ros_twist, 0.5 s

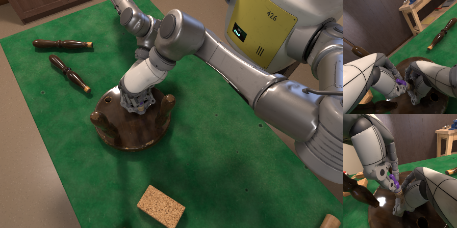R 571 16 41, 13 76 -64, 98 -17 0, 7, tips 17 35 122, 19 67 124, 7 48 68, -11 46 60. L 571 12 99, 0 0 -100, -100 7 0, 4, tips 16 -37 134, 17 -67 135, 7 -47 74, -11 -45 66. Camera 698 327 640, -29 -37 -88, -83 56 4

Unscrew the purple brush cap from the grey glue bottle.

right_twist: {linear: {x: 0.000, y: 0.000, z: 0.000}, angular: {x: 0.00, y: 0.00, z: 0.00}}
right_gripper: {position: 0.000}
right_thumb: {thumb_x: 0.000, thumb_y: 0.000, thumb_z: 0.000}
right_index: {index_x: 0.000, index_y: 0.000, index_z: 0.000}
right_middle: {middle_x: 0.000, middle_y: 0.000, middle_z: 0.000}
right_ring: {ring_x: 0.000, ring_y: 0.000, ring_z: 0.000}
left_twist: {linear: {x: -0.001, y: 0.002, z: 0.000}, angular: {x: 0.00, y: 0.00, z: 0.10}}
left_gripper: {position: 0.000}
left_thumb: {thumb_x: 0.002, thumb_y: -0.010, thumb_z: -0.003}
left_index: {index_x: 0.003, index_y: 0.009, index_z: -0.003}
left_middle: {middle_x: 0.000, middle_y: 0.000, middle_z: 0.000}
left_ring: {ring_x: 0.000, ring_y: 0.001, ring_z: 0.002}
